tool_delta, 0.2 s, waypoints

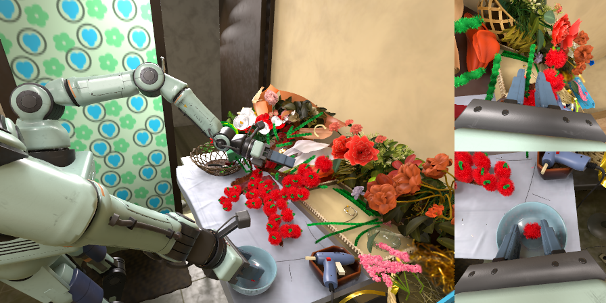R 45 466 408, 61 71 35, 50 0 -86, 38. L 192 370 714, 92 24 -32, -15 -54 -83, 22. Camera 1233, -1 42 91, 100 1 0

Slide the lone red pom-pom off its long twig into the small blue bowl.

R519500458500500500500 L513508446500500500500
